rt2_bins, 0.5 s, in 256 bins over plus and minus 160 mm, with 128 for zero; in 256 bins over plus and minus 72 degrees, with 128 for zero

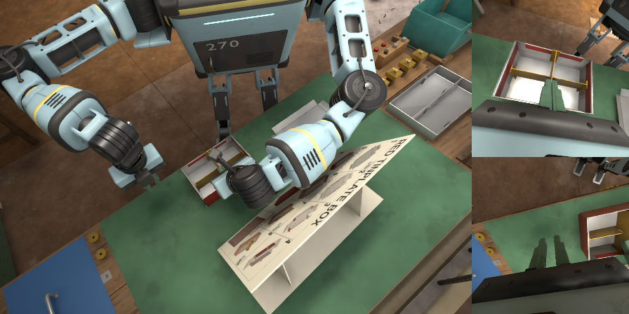R 472 -272 100, 0 -1 -100, -53 85 0, 16. L 437 -90 64, -59 -36 -72, -53 85 1, 0. Base. Camera 787 -18 725, -51 -4 -86, 8 99 -10

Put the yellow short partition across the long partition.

0 128 128 128 128 128 128 218 128 128 118 128 128 128 255 128 128 128
